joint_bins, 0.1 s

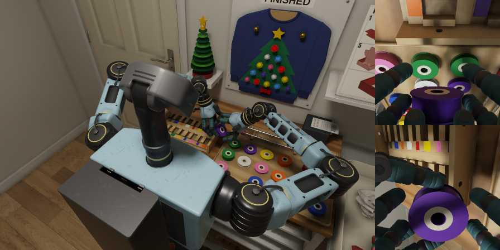R joints 80 43 -81 102 -70 57 -40, 468 0 129, -2 71 -71, 2 -71 -71, 62, tips 19 -39 131, 19 39 131, -19 39 131, -19 -39 131. L joints 111 33 -111 101 -63 58 60, 466 25 122, 1 -39 -92, 100 2 0, 48, tips 19 32 131, 19 -32 131, -19 -36 132, -19 35 132. Torso joints 636. Base. Camera -216 -259 802, 63 40 -66, 51 -86 -4

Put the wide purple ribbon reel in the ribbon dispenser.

129 130 129 129 130 130 127 131 127 130 128 128 125 128 128 125 128 128 131 128 128 128 128 128 128 128 128 110 128 128 128 128 128 128 128 129 128 128 128 128 128 128 128 128
